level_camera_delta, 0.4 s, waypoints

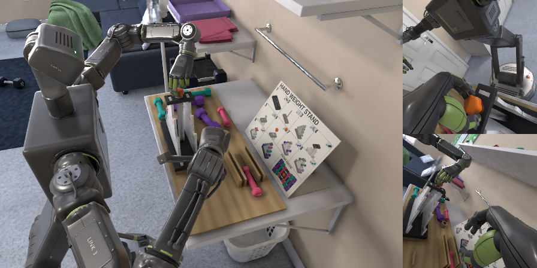R 23 594 612, 8 88 46, 15 -47 87, 35, tips 15 22 124, 24 72 125, 6 72 125, -10 40 66, -21 39 60. L -94 641 999, 0 100 0, 37 0 93, 34, tips 16 -23 124, 24 -71 125, 5 -72 125, -11 -43 56, -22 -42 51. Base. Camera 953, 0 66 75, 100 1 0

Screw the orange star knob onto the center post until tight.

R500500500500500500501t500500500i500500500m500500500l500500500 L501500499500563500505t500504500i500497500m500497500r500500500l500500500 B500500500
